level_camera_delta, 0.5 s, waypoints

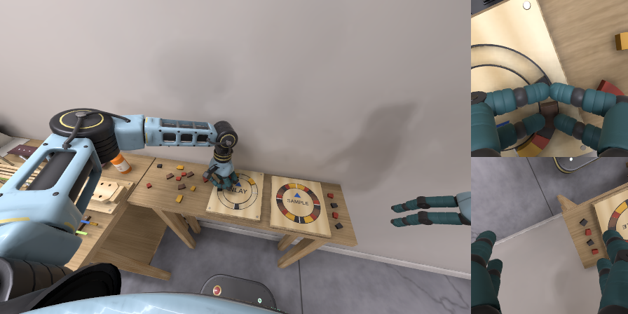R 408 338 95, -1 100 0, -82 -1 57, 112, tips 19 -66 131, 19 66 131, -19 66 131, -19 -66 131. L -60 522 321, -12 98 -18, -84 0 54, 0, tips 19 6 109, 19 -7 108, -19 -12 109, -19 12 109. Base. Camera 545, 0 75 66, 100 0 0

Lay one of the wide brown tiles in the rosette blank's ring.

R500500500500500500500t500500500i500500500m500500500r500500500 L500504502500503500500t500499500i500501500m500503498r500497498 B500500500
